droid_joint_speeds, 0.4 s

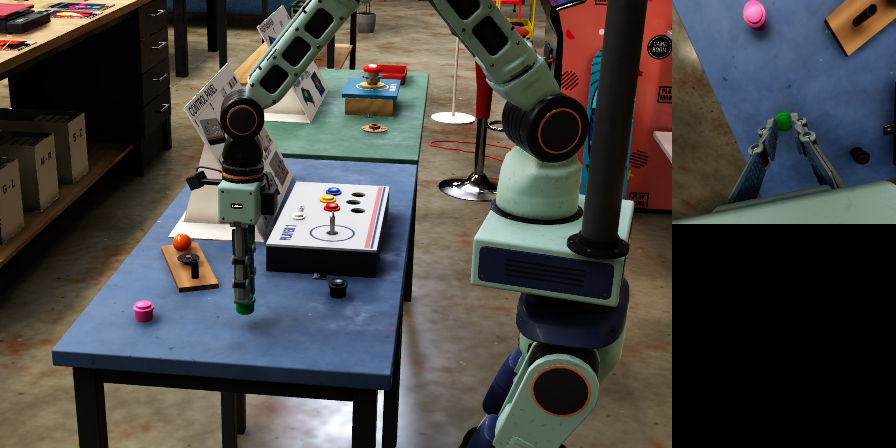R joints -34 35 -6 107 6 38 11, 447 235 929, 0 1 -100, 22 -98 -1, 23. Torso joints 409. Base. Camera -147 1534 1579, 30 -88 -36, -94 -33 2

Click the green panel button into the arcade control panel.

[0.39, -0.40, -0.04, 0.37, -0.04, 0.03, -0.42, 1.00, 0.000, 0.000, 0.000, 0.000]
